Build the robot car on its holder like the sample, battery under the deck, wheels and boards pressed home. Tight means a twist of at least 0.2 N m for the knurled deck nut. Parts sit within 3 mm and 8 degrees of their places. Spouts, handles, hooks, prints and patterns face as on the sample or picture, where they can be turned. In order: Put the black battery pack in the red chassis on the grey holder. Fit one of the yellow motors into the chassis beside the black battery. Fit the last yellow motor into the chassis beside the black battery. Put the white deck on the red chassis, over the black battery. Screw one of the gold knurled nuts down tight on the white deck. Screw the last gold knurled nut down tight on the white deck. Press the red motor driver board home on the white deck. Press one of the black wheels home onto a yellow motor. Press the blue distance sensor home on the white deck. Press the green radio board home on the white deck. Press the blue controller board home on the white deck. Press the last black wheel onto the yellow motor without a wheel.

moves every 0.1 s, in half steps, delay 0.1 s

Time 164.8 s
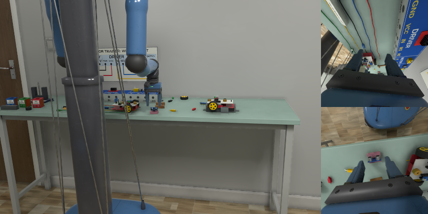C514 R488607679501600504401500515059e473535599 L393582740542589482554491584065e371534671

R500524500
R500518500
R500510500
hold
hold
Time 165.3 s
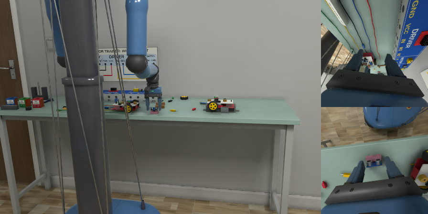C514 R488613679501600505401500515059e473535600 L393582740542589482554491584065e371534671

R500500498500500500460
R500500498500500500460
R500500500500500500460
R500500500500500500460
R500500500500500500490
R500500500500500500490
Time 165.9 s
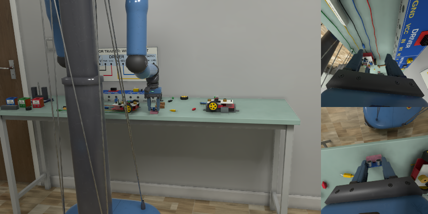C514 R488613679501600505401500515041e473535600 L393582740542589482554491584065e371534671

R500500500500500500490
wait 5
R500490500
R500478498
R498468490496500501500
R495462478490500502500
R493464459484500503500
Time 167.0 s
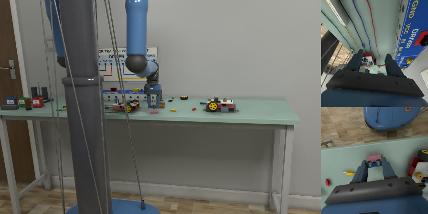C514 R487608678500600503401500515041e473535599 L393582740542589482554492584065e371534671

R490472445478500505500
R491486447478500503500
R493498457482500502500
R494506473488500502500
R497510486494500501500
